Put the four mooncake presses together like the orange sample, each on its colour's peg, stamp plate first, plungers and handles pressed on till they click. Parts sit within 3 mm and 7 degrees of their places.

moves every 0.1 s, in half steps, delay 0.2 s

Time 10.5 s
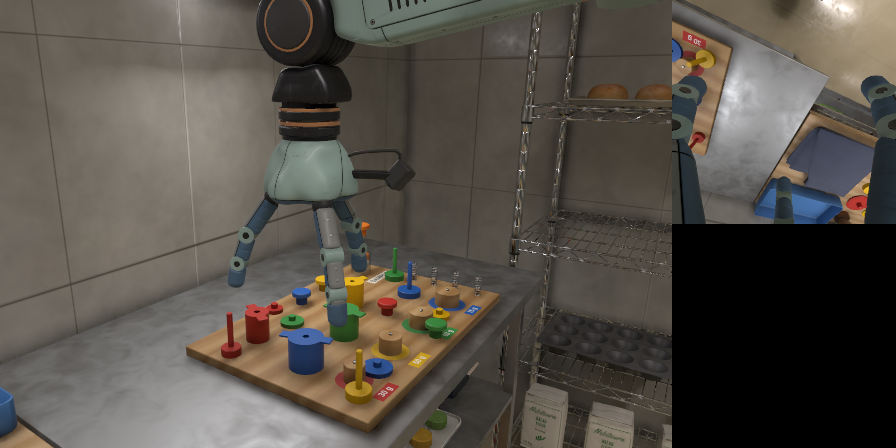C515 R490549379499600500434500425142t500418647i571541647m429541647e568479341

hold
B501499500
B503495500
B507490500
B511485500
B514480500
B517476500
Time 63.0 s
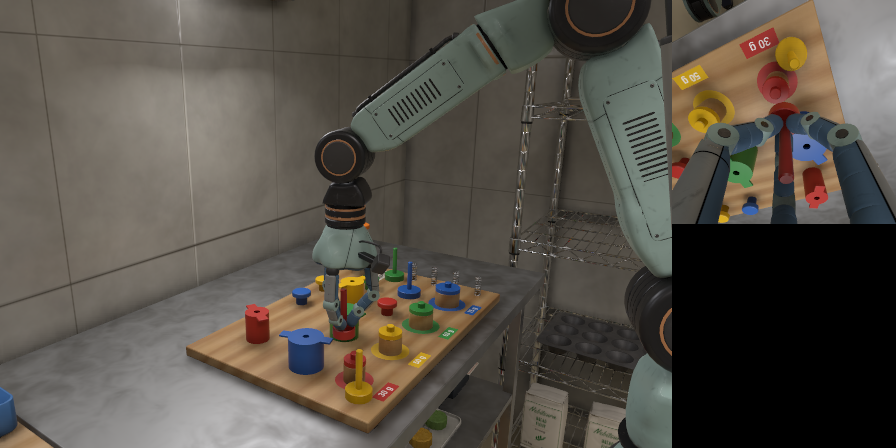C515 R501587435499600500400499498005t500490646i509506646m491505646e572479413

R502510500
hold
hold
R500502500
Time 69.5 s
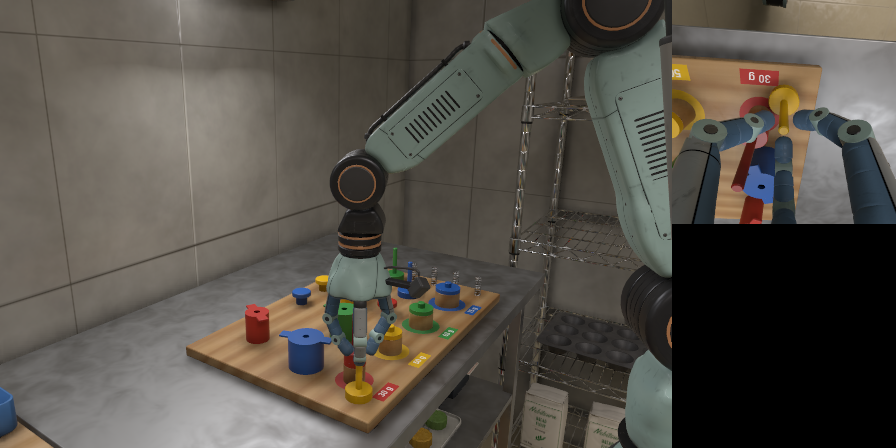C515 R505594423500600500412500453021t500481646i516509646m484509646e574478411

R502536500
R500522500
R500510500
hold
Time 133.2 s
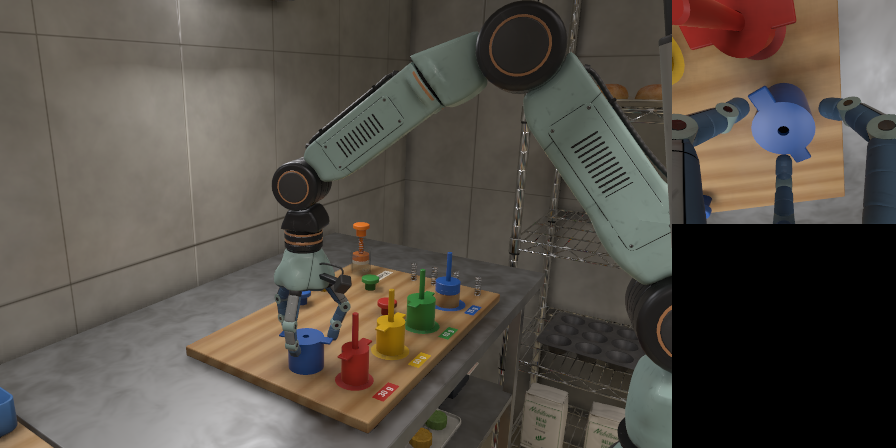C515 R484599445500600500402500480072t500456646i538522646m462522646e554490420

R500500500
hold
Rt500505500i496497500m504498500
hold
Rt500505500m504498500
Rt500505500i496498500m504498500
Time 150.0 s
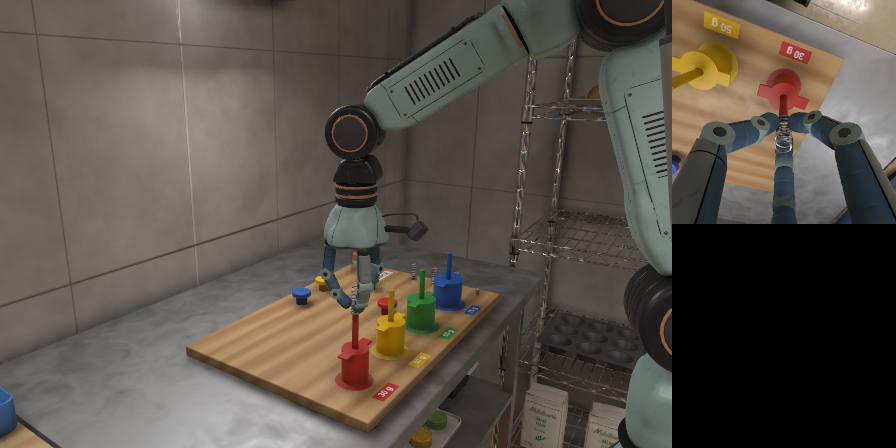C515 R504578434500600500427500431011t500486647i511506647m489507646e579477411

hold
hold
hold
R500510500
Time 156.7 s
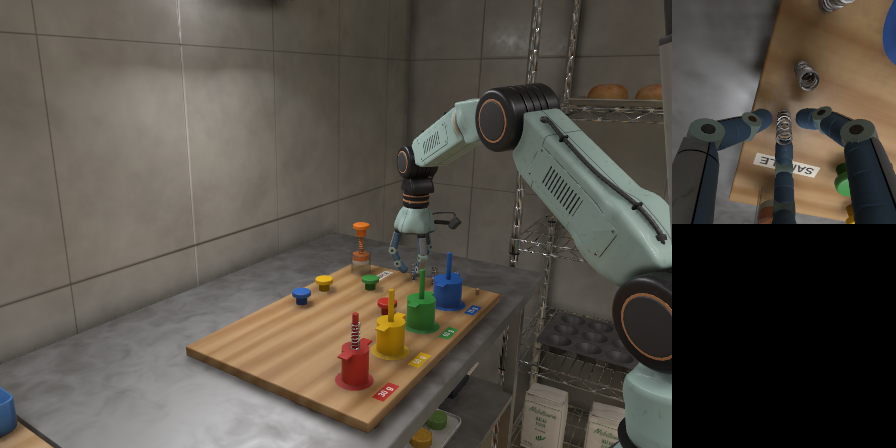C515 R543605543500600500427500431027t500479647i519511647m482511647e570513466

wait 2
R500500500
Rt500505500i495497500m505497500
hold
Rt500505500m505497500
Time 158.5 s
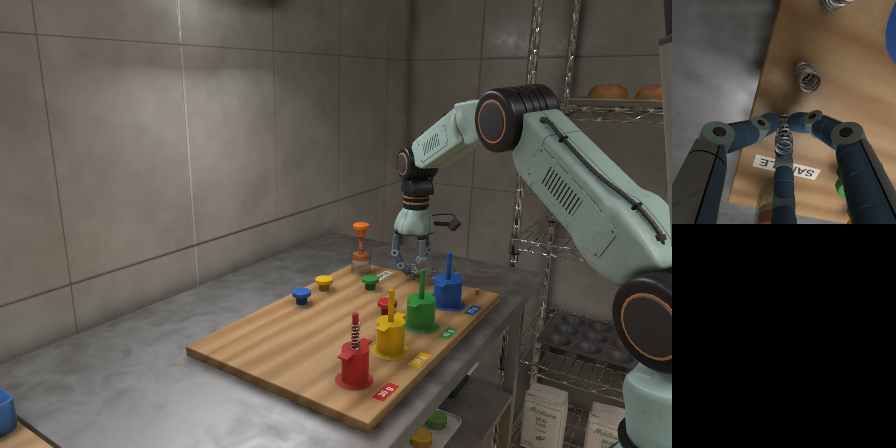C515 R543604543500600500427500431011t500487646i512506646m489506647e570512465

R490416461
R482420438
R477432421
R475444411
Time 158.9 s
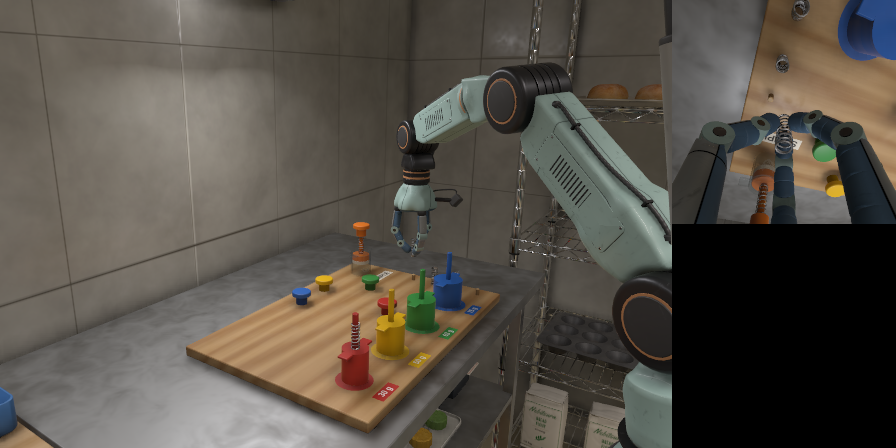C515 R541588537500600500427500431011t500487646i512506646m489506647e571505459

R473456407
R472462403
R471468399
R471474399
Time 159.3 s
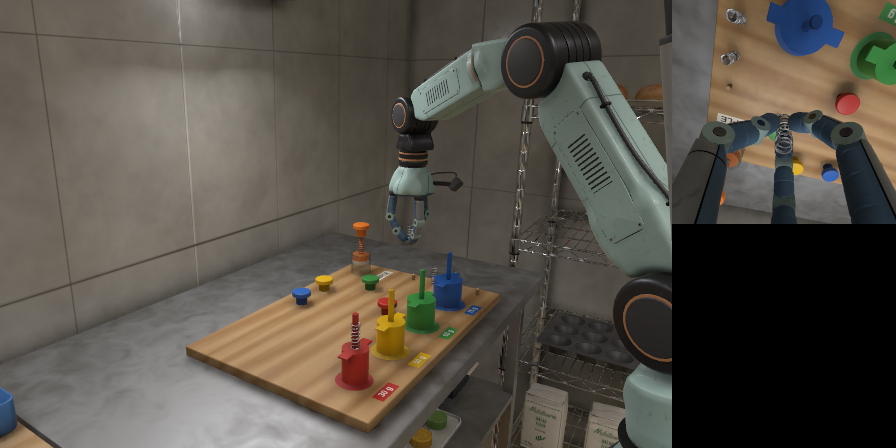C515 R535576515500600500427500431011t500487646i512506646m489506647e573489439

R471478399
R471482397
R471486397
R471492395
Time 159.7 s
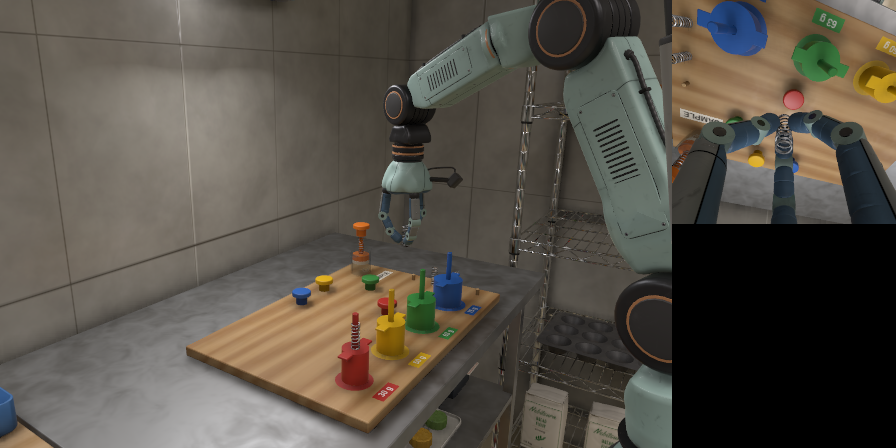C515 R530571495500600500427500431010t500487646i512506646m489506647e576482428

R471496395
R471502397i489495495
R472514405
R477524419
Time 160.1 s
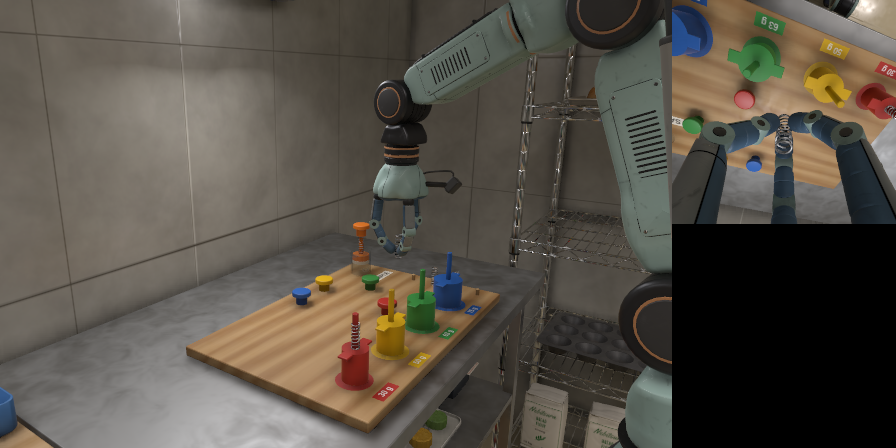C515 R524570472500600500427500431010t500487646i512506646m489506647e581477415

R484530452
R493530481500500500500
R499520496
hold
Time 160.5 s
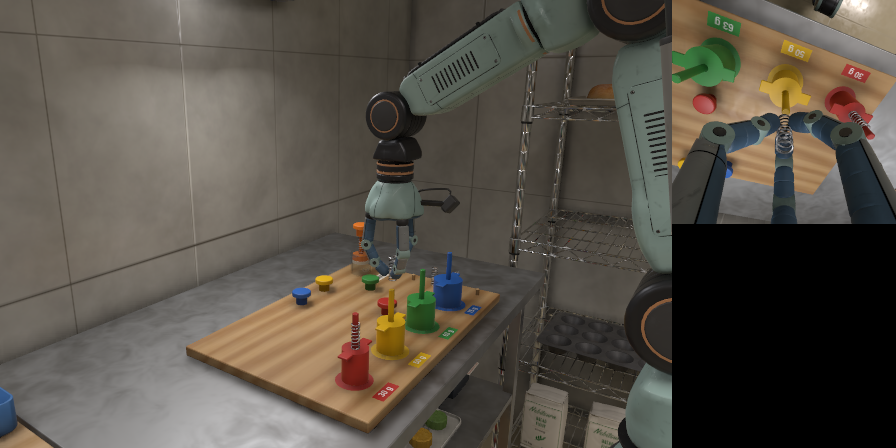C515 R520576458500600500427500431011t500487646i512507647m489506647e584475411

hold
hold
hold
R500502500
R500504502
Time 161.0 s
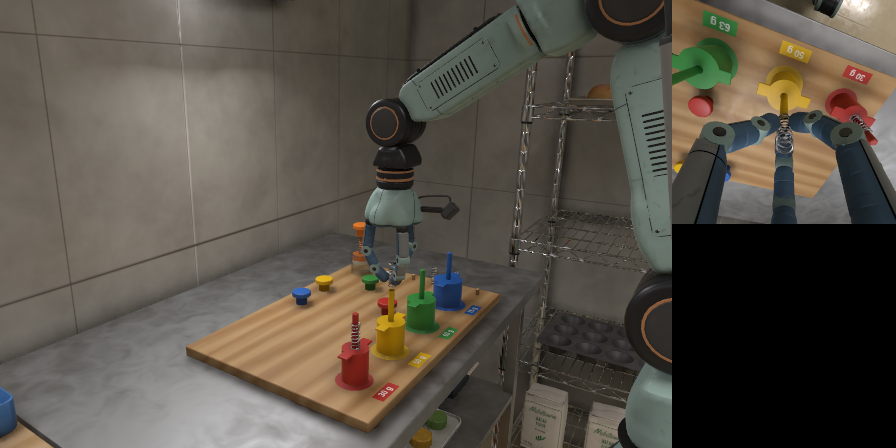C515 R520576458500600500427500431011t500487646i512507647m489506647e584475411

R500508502
R500508500
R500508498
R500508500
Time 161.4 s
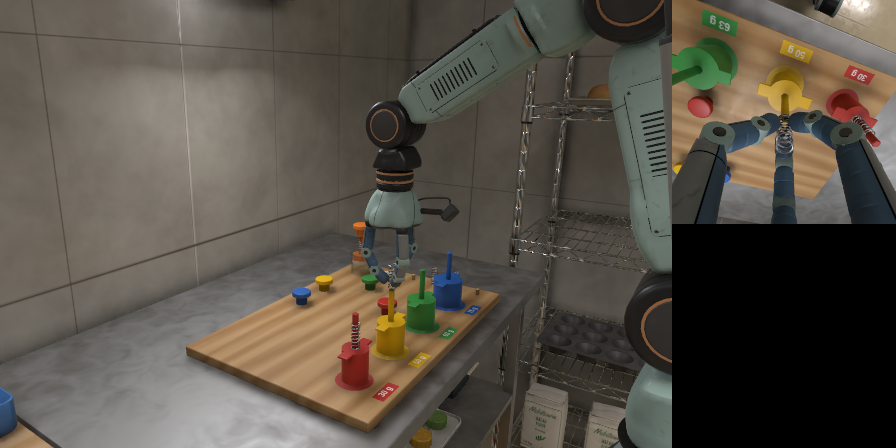C515 R520578458500600500427500431011t500487646i512507647m489506647e583476412

R500510500
R500510500
hold
hold
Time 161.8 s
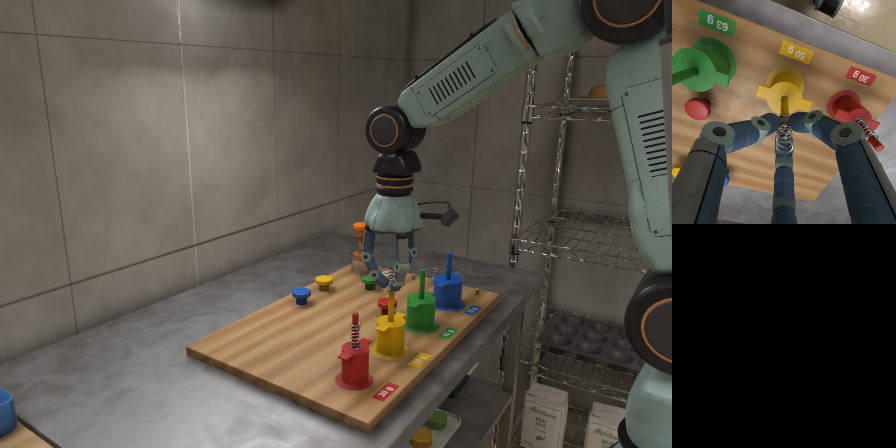C515 R520579458500600500427500431011t500487646i512507647m489506647e583476412

hold
R500508500
R500520500
R500534500
R500542500
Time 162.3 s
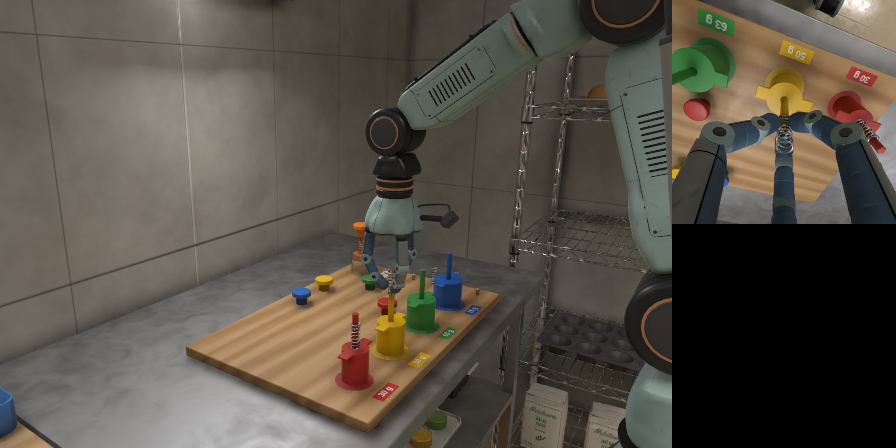C515 R520581458500600500427500431011t500487646i512507647m489506647e582476412

R500542500
R500536500
R500528500
R500518500
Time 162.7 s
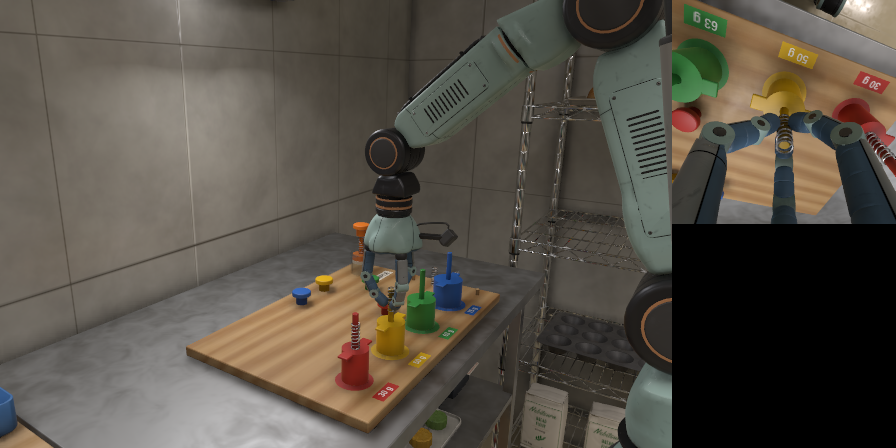C515 R520589458500600500427500431011t500487646i512507647m489506647e579477415

hold
hold
hold
Rt500506497i492496495m509495495
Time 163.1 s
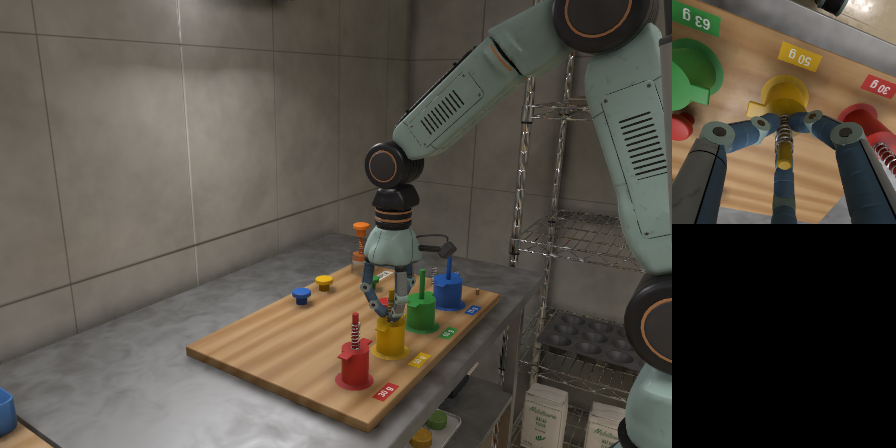C515 R520593458500600500427500431011t500487646i512507647m489506647e577478416

Rt500502499i497499498m503498498
Rt500499500i501501500m499501500
Rt500497500i503502500m497502500
Rt500495500i504502500m496502500
Rt500493500i506503500m493504500
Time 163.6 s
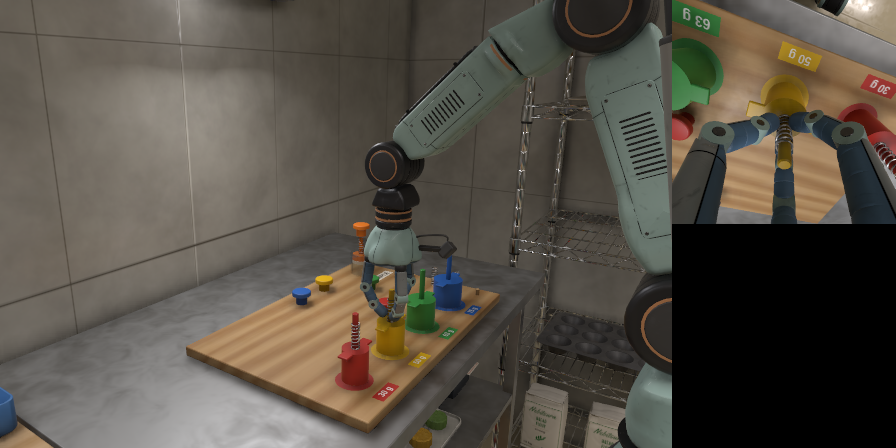C515 R520593458500600500427500431012t500486646i513507646m488507647e577478416

Rt500495500i504502500m495503500
Rm497502500
hold
hold
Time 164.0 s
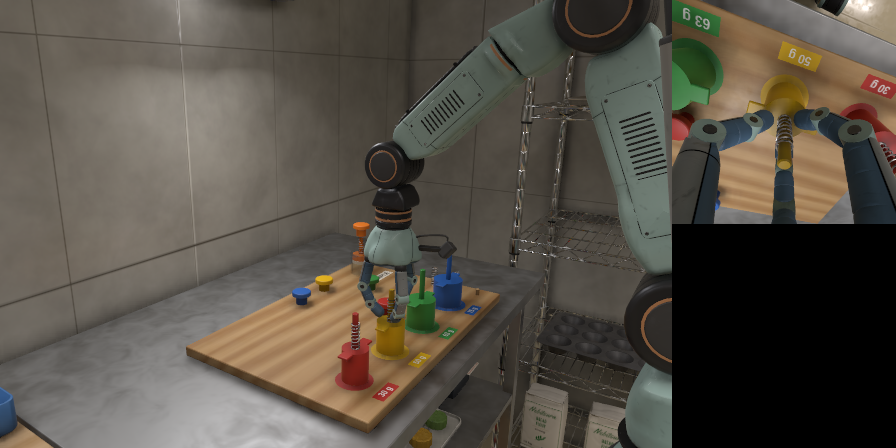C515 R520593458500600500427500431025t500480646i518510646m483510647e577478416

R500496500
R500486500
R500470500
R500444500
R503424504
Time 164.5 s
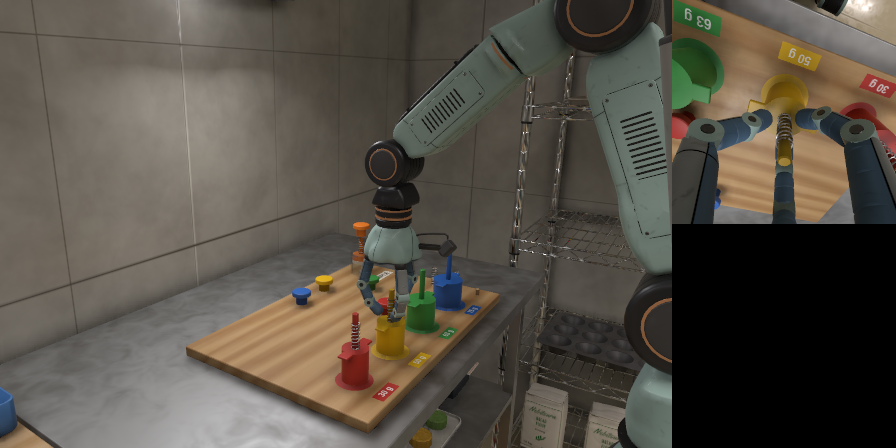C515 R520591458500600500427500431026t500479646i518510646m482511647e578478416

R512426524
R522446549
R533466576
R539482593
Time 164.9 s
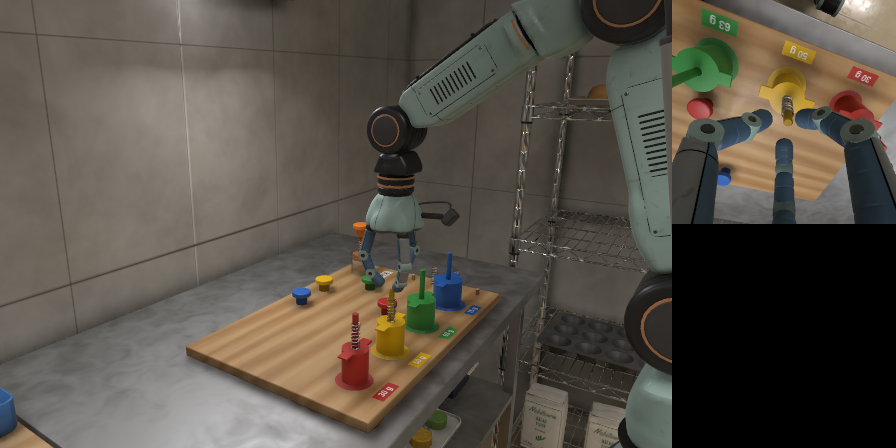C515 R521578460500600501427500431026t500479646i518510646m482511647e583476412

R545494600
R545502602500500500500
R545506600
R544510598
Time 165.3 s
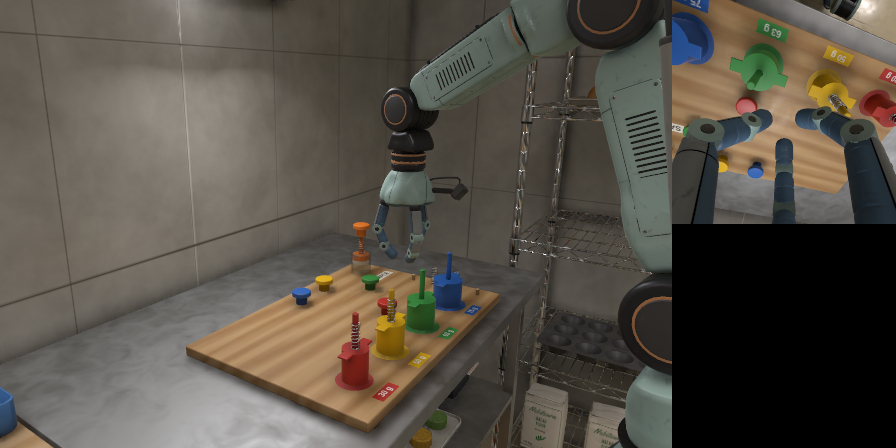C515 R529572479500600500427500431026t500479646i518510646m482511647e581477416

R545514600
R544520598
R542524597
R542528597
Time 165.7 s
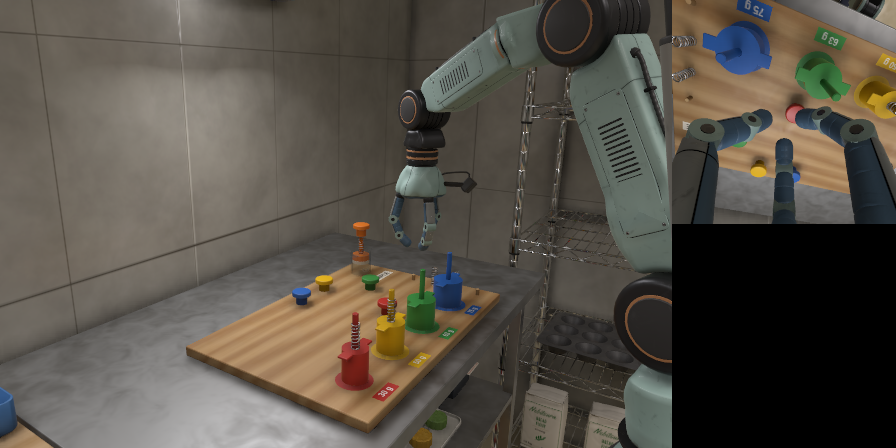C515 R540575503500600499427499431026t500479646i518510646m482511647e577484432

R542536597
R539546589
R535556575
R528562562
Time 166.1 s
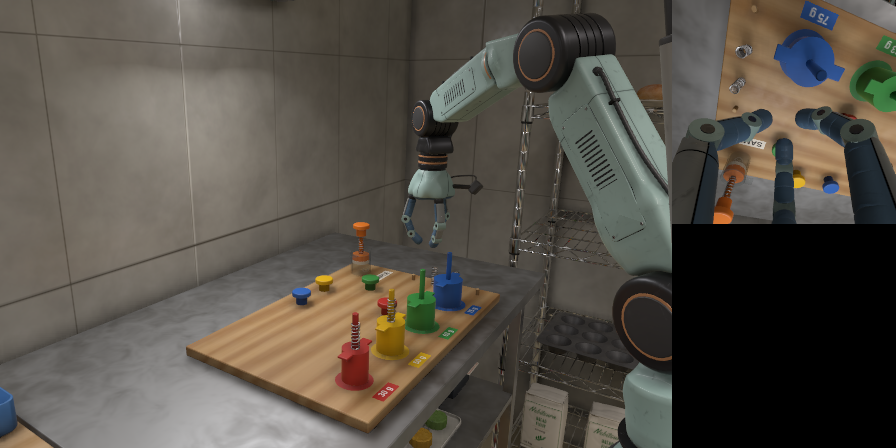C515 R548580522500600499427499431026t500479646i518510646m482511647e576490444

R516554538
R505538515
R500518502
R500506500
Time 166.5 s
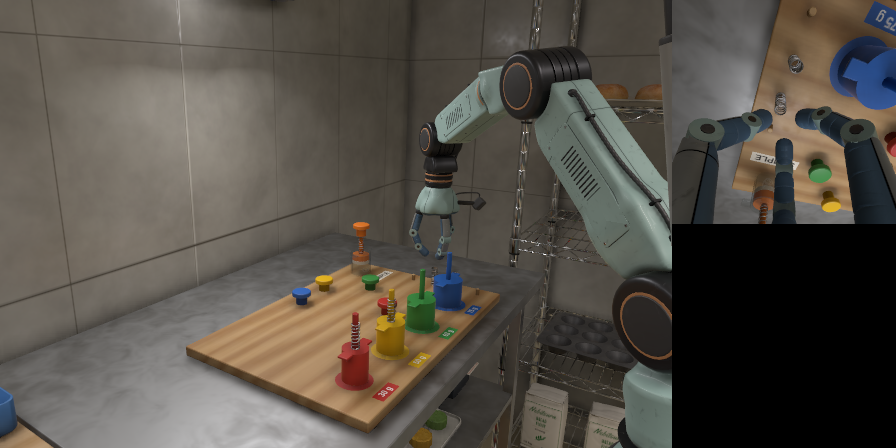C515 R554593535500600499427500431026t500479646i518510646m482511647e576500456

hold
hold
R498508500
R498518500
R498530500
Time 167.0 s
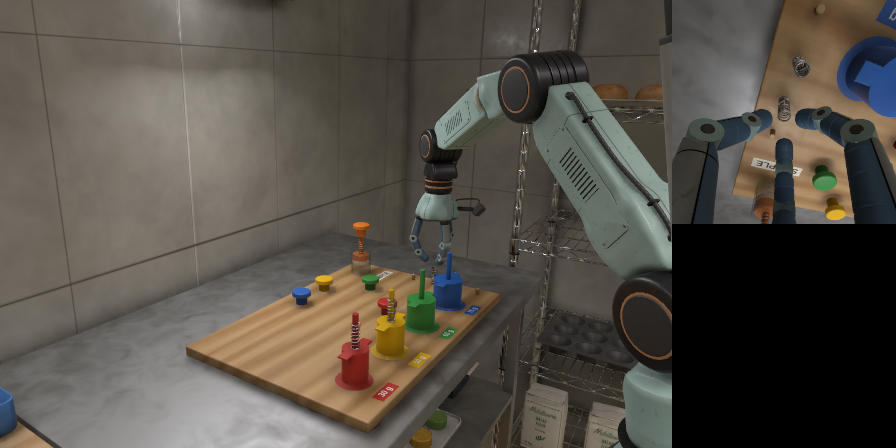C515 R554595535500600500427500431026t500479646i518510646m482511647e576500457

R500538500
R500538500
R500534500
R500524500
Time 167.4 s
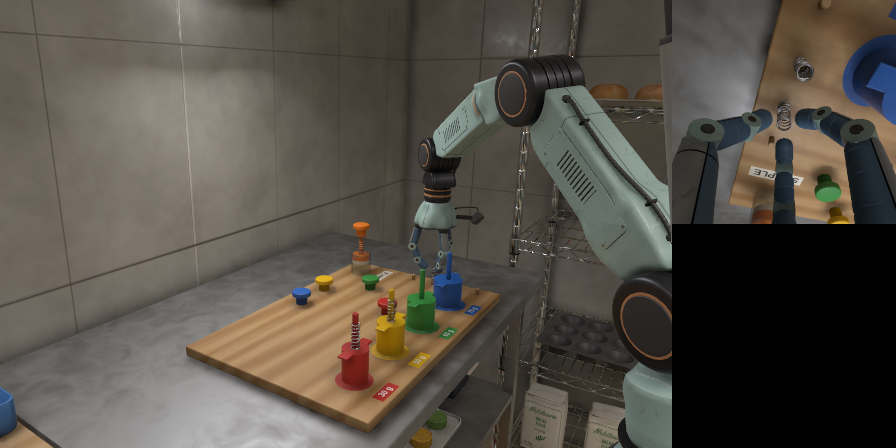C515 R553601535500600500427500431026t500479646i518510646m482511647e575502459

R500514500
R500506500
hold
hold
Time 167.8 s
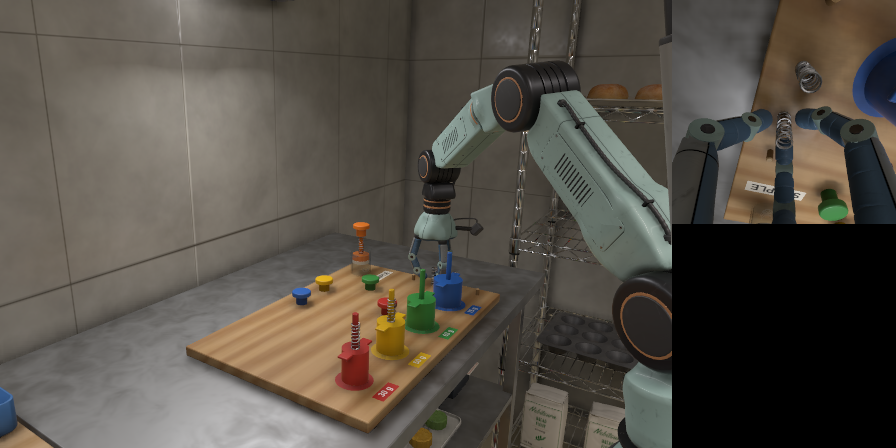C515 R553606536500600500427500431026t500479646i518510646m482511647e575504460

R500500500t500504500i496498500m504497500
hold
Rt500504500i496498500m504497500
Rt500504500i496498500m505497500
Rt500504500i496498500m505497500
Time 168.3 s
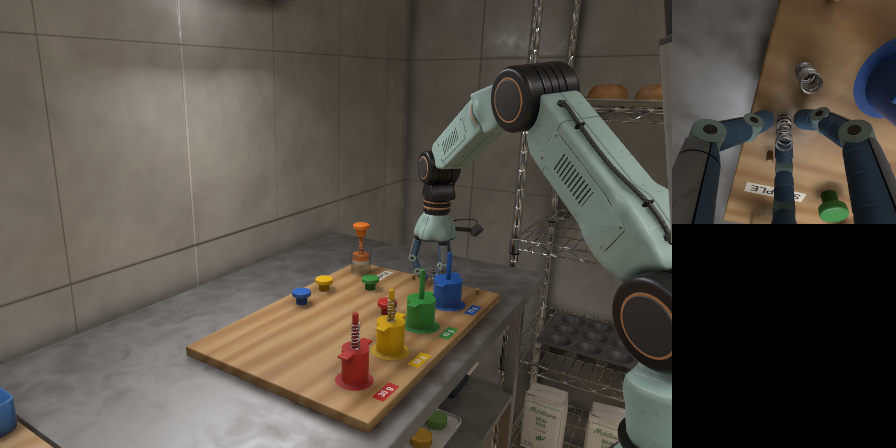C515 R553607536500600500427500431021t500482646i516509646m484509647e575504460

Rt500504500i496498500m505497500
Rt500500501i498499500m501500499
Rt500503499i496498498m505497497
Rt500506497i492495495m509495495
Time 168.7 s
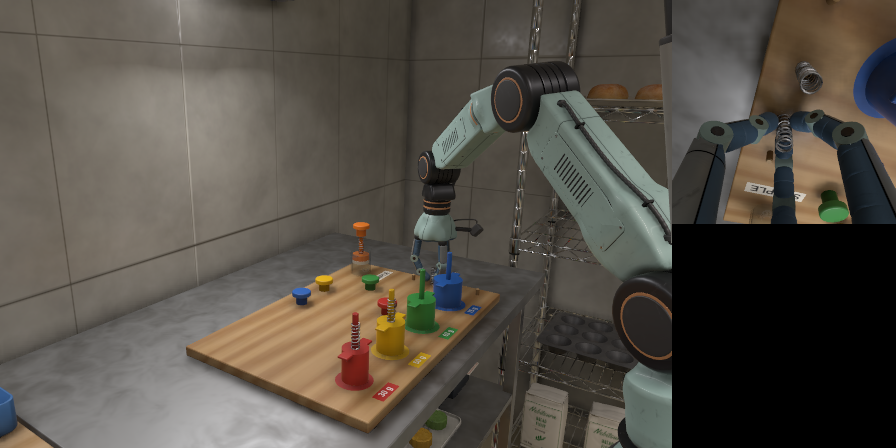C515 R553607535500600500427500431013t500485647i513507647m488507647e575504460

Rt500509495i489494493m512493493
hold
R500488500m511494494
R500472498
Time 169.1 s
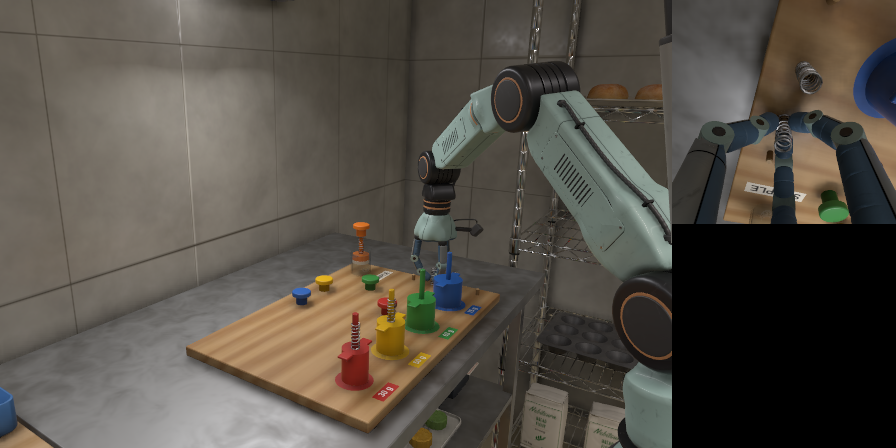C515 R553607536500600500427500431011t500486646i512506646m489506647e575504460

R499446496i491495495
R497424492500498500500
R492414475
R487412458498496500500
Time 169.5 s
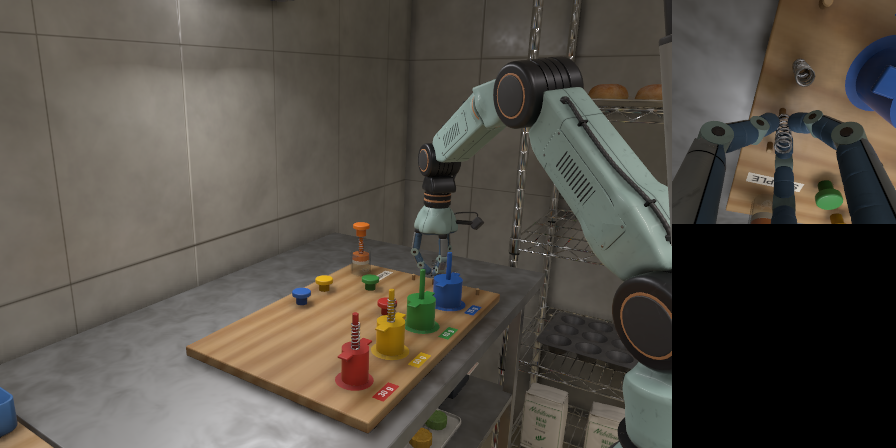C515 R553600535500600500427500431011t500486646i512506646m489506646e575502458

R482422440498494500500
R476434429
R472444417500496498500
R474456413500494498500
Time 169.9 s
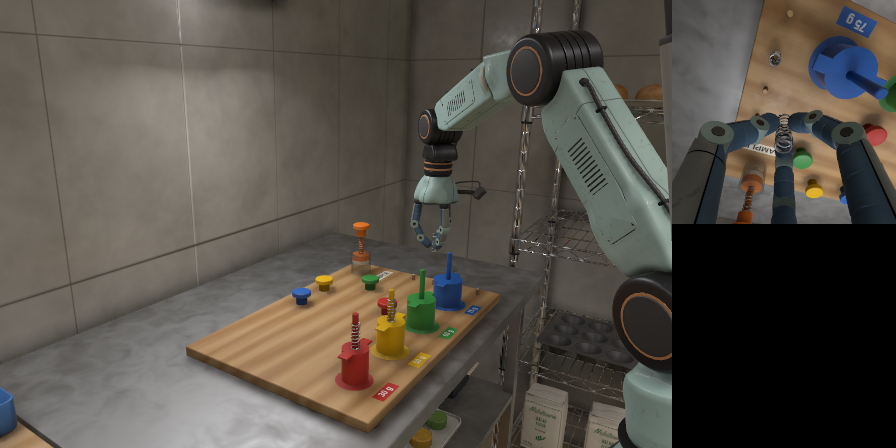C515 R551582527500600500429500429011t500486646i512506646m489506646e577493448

R471464407498494500500
R470472406498496500500
R468484404498496500500
R468494406498496500500
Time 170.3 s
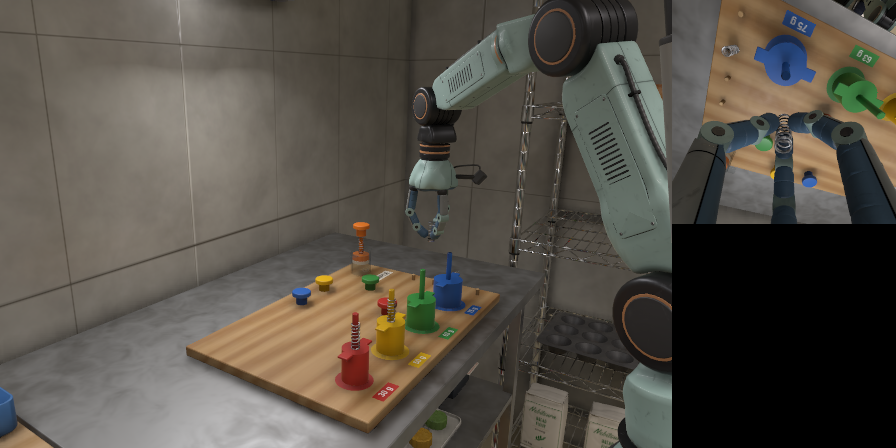C515 R544571505500600500432500427011t500486646i512506646m489506646e579481427

R472512415498496500500
R478526429498496500500
R487532460m510493494
R496526487
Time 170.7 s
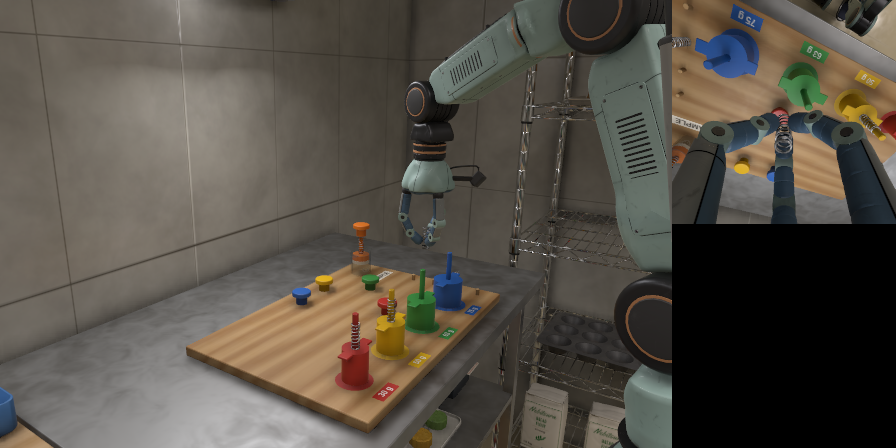C515 R539571488500600500434500425011t500486646i512506646m489506646e582477418

R500516498
R500506500
hold
hold
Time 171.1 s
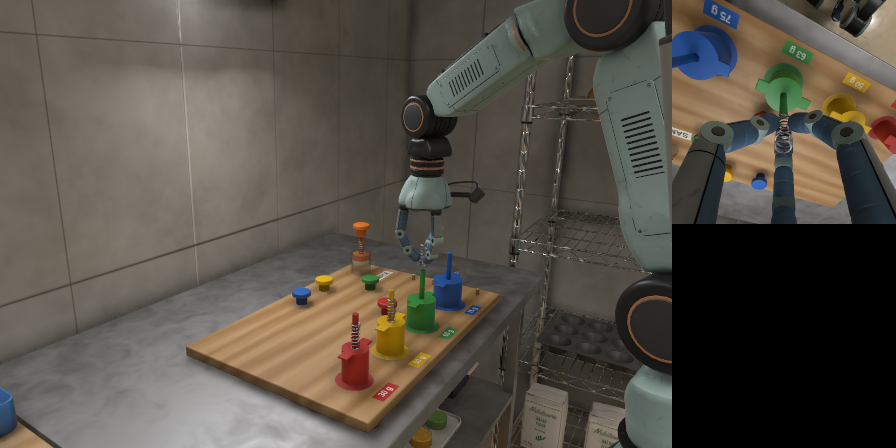C515 R537576482500600500435500424011t500486646i512506646m489506646e582477417

R500502500
R498504500
R498506500
R500508502
R500508500
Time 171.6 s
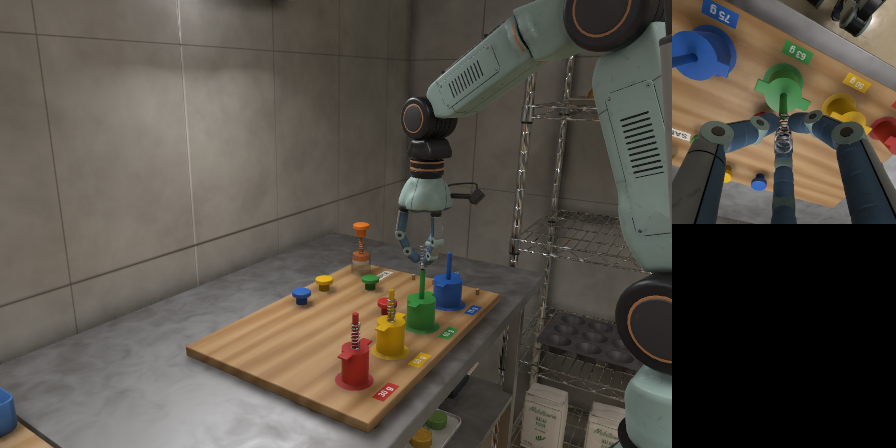C515 R537577482500600500435500424011t500486646i512506646m489506646e582477417

R500508500
R500508500
R500508500
R500508500
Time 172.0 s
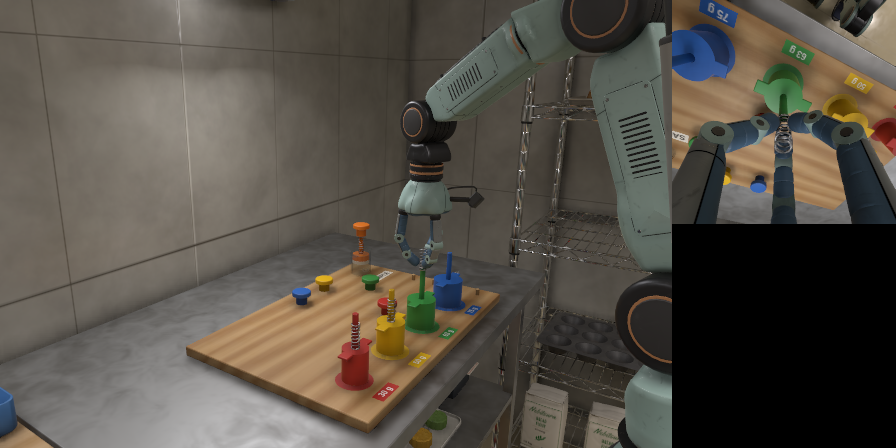C515 R537578482500600500435500424011t500486646i512506646m489506646e581477418

R500504500
hold
hold
R500510500
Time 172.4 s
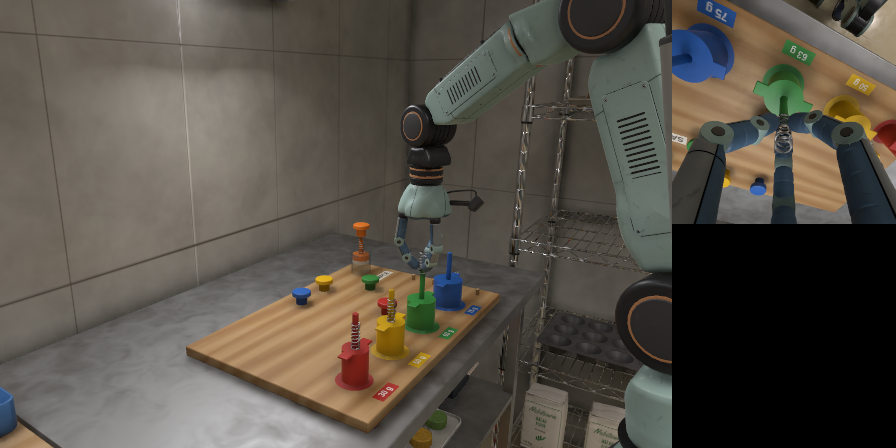C515 R537580482500600500435500424011t500486646i512506646m489506646e581478418

R500520500
R500532500
R500542500
R500542500
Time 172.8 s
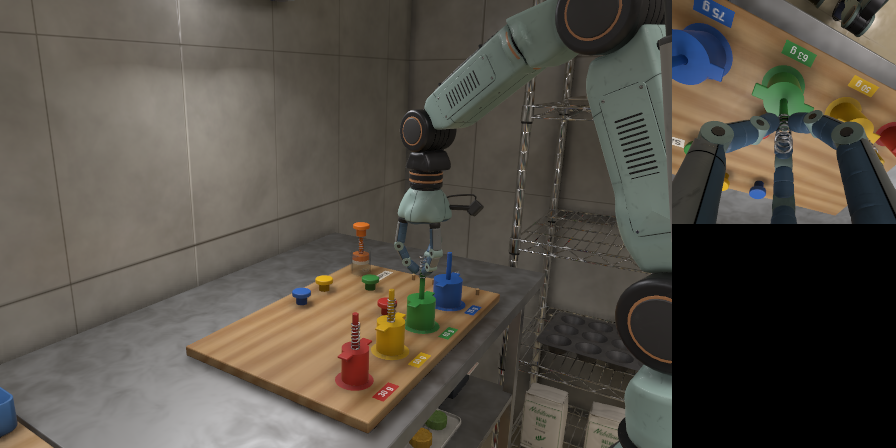C515 R537583482500600500435500424011t500486646i512506646m489506646e581478419

R500538500
R500526500
R500516500
hold
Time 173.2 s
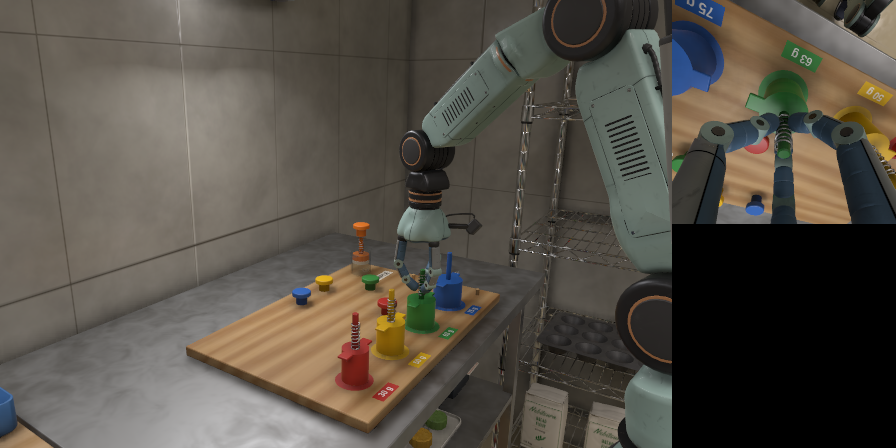C515 R537591482500600499435500424011t500486646i512506646m489506646e578480423

R500502500t500508496i491496496
hold
hold
Rt500504498i495498498m505496497
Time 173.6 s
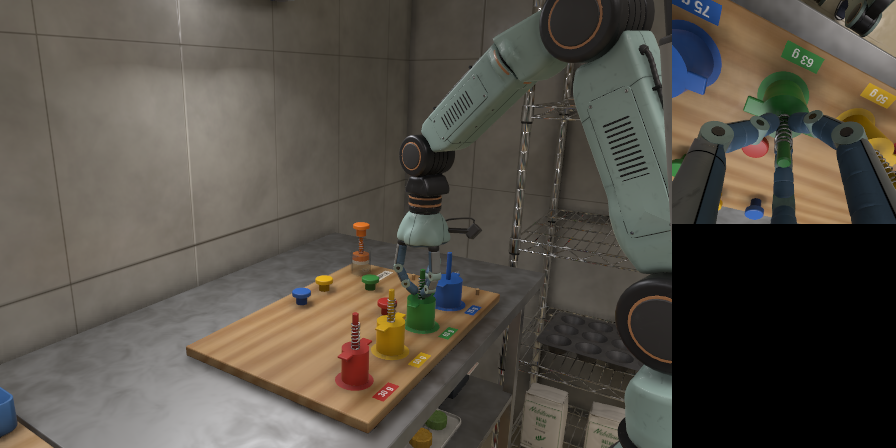C515 R537593482500600500435500424011t500486646i512507646m489506646e577480423

Rt500499500i500499500m500499500
Rt500498500i502501500m498501500
Rt500496500i504502500m497502500
Rt500494500i505503500m494504500
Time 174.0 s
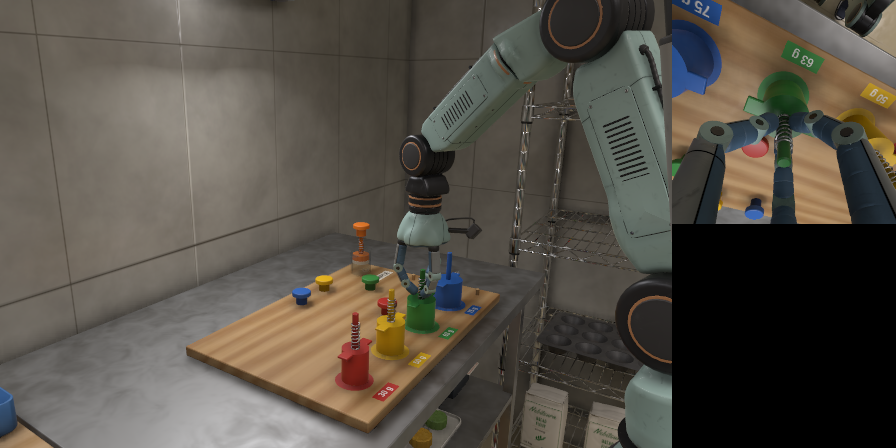C515 R537593482500600500435500424013t500485646i513507646m488506647e577480423

Rm494504500
Ri503502500m496503500
hold
hold
